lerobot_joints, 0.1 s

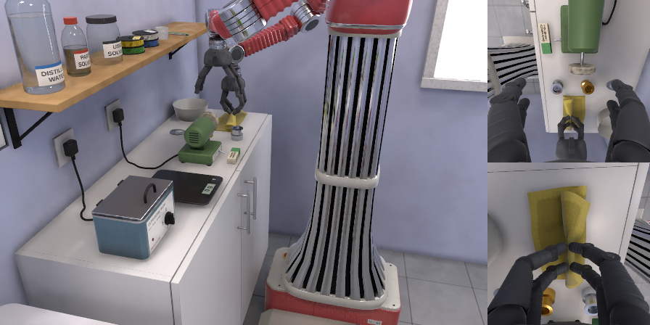R joints 33 21 -59 66 -140 73 39, 474 -170 857, 0 0 -100, -100 1 0, 1, tips 18 -9 144, 18 8 143, -18 9 144, -18 -8 144. L joints 56 20 -82 86 -122 84 65, 464 53 1010, 0 0 -100, 100 -2 0, 126, tips 18 74 147, 18 -74 147, -18 -74 147, -18 74 147. Torso joints 720. Camera 22 1452 1460, 22 -87 -45, -97 -24 0
{"right_j1.pos": 33.5, "right_j2.pos": 20.5, "right_j3.pos": -59.4, "right_j4.pos": 65.6, "right_j5.pos": -139.5, "right_j6.pos": 72.7, "right_j7.pos": 38.7, "right_grip.pos": 1, "right_thumb_x.pos": 18.3, "right_thumb_y.pos": -9.1, "right_thumb_z.pos": 143.7, "right_index_x.pos": 18.4, "right_index_y.pos": 7.6, "right_index_z.pos": 143.1, "right_middle_x.pos": -18.4, "right_middle_y.pos": 8.5, "right_middle_z.pos": 143.7, "right_ring_x.pos": -18.4, "right_ring_y.pos": -8.0, "right_ring_z.pos": 143.6, "left_j1.pos": 55.6, "left_j2.pos": 20.2, "left_j3.pos": -81.7, "left_j4.pos": 86.3, "left_j5.pos": -122.1, "left_j6.pos": 83.7, "left_j7.pos": 64.5, "left_grip.pos": 100, "left_thumb_x.pos": 18.4, "left_thumb_y.pos": 74.0, "left_thumb_z.pos": 146.6, "left_index_x.pos": 18.4, "left_index_y.pos": -74.1, "left_index_z.pos": 146.5, "left_middle_x.pos": -18.4, "left_middle_y.pos": -74.1, "left_middle_z.pos": 146.5, "left_ring_x.pos": -18.4, "left_ring_y.pos": 74.1, "left_ring_z.pos": 146.5, "t1.pos": 719.7}

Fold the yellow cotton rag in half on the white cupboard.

{"right_j1.pos": 33.4, "right_j2.pos": 20.1, "right_j3.pos": -59.5, "right_j4.pos": 64.5, "right_j5.pos": -140.0, "right_j6.pos": 71.1, "right_j7.pos": 38.5, "right_grip.pos": 0, "right_thumb_x.pos": 18.3, "right_thumb_y.pos": 9.8, "right_thumb_z.pos": 133.5, "right_index_x.pos": 18.4, "right_index_y.pos": -19.4, "right_index_z.pos": 126.9, "right_middle_x.pos": -18.4, "right_middle_y.pos": -19.4, "right_middle_z.pos": 127.2, "right_ring_x.pos": -18.4, "right_ring_y.pos": 19.9, "right_ring_z.pos": 127.2, "left_j1.pos": 55.5, "left_j2.pos": 20.2, "left_j3.pos": -81.7, "left_j4.pos": 86.3, "left_j5.pos": -122.1, "left_j6.pos": 83.7, "left_j7.pos": 64.5, "left_grip.pos": 100, "left_thumb_x.pos": 18.4, "left_thumb_y.pos": 74.0, "left_thumb_z.pos": 146.6, "left_index_x.pos": 18.4, "left_index_y.pos": -74.1, "left_index_z.pos": 146.5, "left_middle_x.pos": -18.4, "left_middle_y.pos": -74.1, "left_middle_z.pos": 146.5, "left_ring_x.pos": -18.4, "left_ring_y.pos": 74.1, "left_ring_z.pos": 146.5, "t1.pos": 719.7}
